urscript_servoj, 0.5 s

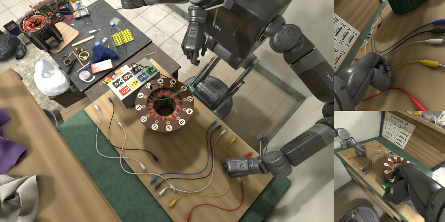R joints 101 23 -65 133 76 -89 96, 302 50 274, -12 32 -94, 94 34 0, 15, tips 17 26 107, 17 68 108, 6 44 74, -10 41 66, -22 39 59. L joints 45 80 -54 92 105 -48 -41, 453 432 12, 0 0 -100, -77 64 0, 0, tips 18 -39 108, 20 -52 108, 6 -43 74, -10 -41 66, -22 -39 60. Torso joints 262. Base. Camera 687 294 832, -23 -29 -93, -74 67 -2
servoj([1.7563, 0.4020, -1.1376, 2.3182, 1.3192, -1.5490, 1.6801]) # right
rq_move(216) # right
set_thumb([0.017, 0.026, 0.107]) # right
set_index([0.017, 0.068, 0.108]) # right
set_middle([0.006, 0.044, 0.074]) # right
set_ring([-0.010, 0.041, 0.066]) # right
set_little([-0.022, 0.039, 0.059]) # right
servoj([0.7922, 1.3880, -0.9431, 1.6004, 1.8306, -0.8324, -0.7088]) # left
rq_move(255) # left
set_thumb([0.018, -0.039, 0.108]) # left
set_index([0.020, -0.052, 0.108]) # left
set_middle([0.006, -0.043, 0.074]) # left
set_ring([-0.010, -0.041, 0.066]) # left
set_little([-0.022, -0.039, 0.060]) # left
set_torso([0.262])
set_base([0.000, 0.000, 0.0000])

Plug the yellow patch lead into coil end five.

set_thumb([0.017, 0.025, 0.106]) # right
set_ring([-0.011, 0.041, 0.066]) # right
set_little([-0.021, 0.040, 0.058]) # right
servoj([0.7902, 1.3866, -0.9453, 1.5994, 1.8297, -0.8315, -0.7100]) # left
set_thumb([0.020, -0.057, 0.095]) # left
set_index([0.023, -0.036, 0.096]) # left
set_middle([0.006, -0.043, 0.069]) # left
set_ring([-0.010, -0.041, 0.060]) # left
set_little([-0.020, -0.039, 0.055]) # left
